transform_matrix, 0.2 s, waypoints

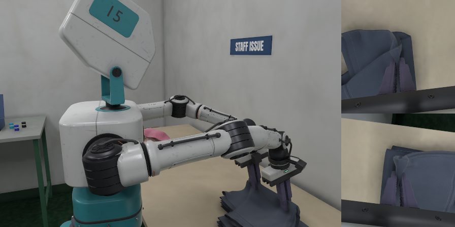R 652 -19 902, 24 4 -97, -96 -15 -25, 8. L 627 146 902, 24 4 -97, 96 15 24, 7. Base. Camera 70 -826 1441, 20 96 -21, 98 -21 -2
right matrix: 0.154 -0.958 0.243 0.652 -0.988 -0.149 0.038 -0.019 0.000 -0.246 -0.969 0.902; gripper: 0.008
left matrix: -0.155 0.958 0.240 0.627 0.988 0.151 0.036 0.146 -0.002 0.243 -0.970 0.902; gripper: 0.007
base: 0.000 0.000 0.000

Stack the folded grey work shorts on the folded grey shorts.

right matrix: 0.155 -0.952 0.263 0.660 -0.988 -0.149 0.041 -0.018 0.001 -0.266 -0.964 0.889; gripper: 0.006
left matrix: -0.155 0.952 0.263 0.635 0.988 0.148 0.045 0.147 0.003 0.267 -0.964 0.889; gripper: 0.006
base: 0.000 0.000 0.001
